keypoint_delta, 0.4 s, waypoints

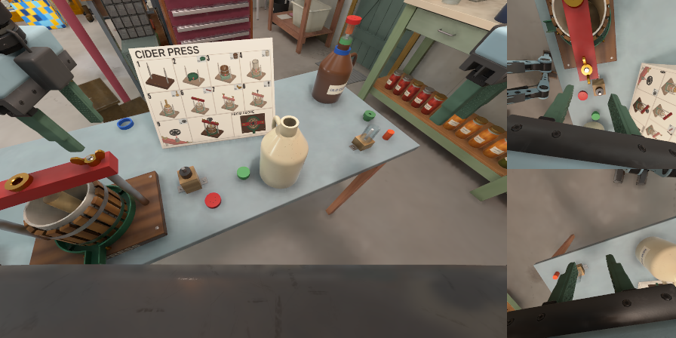R 347 200 251, 0 100 0, -95 0 -30, 46. L -278 202 213, 0 100 0, -2 0 100, 56. Base. Head 0 56. Camera 1250, 0 83 56, 100 0 0

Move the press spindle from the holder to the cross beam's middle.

R500500500500500501500500501 L546552529461500489538501512 B500500500 E499500
